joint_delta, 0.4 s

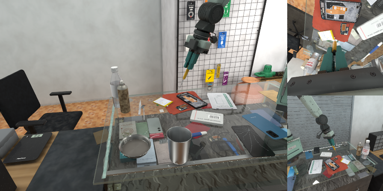R joints 99 33 31 124 -48 13 -19, 159 -465 200, 20 -27 -94, 18 96 -23, 10. Camera 861 -116 441, -67 -60 -44, -64 76 -7

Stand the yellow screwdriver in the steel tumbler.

R205431274565574336705496
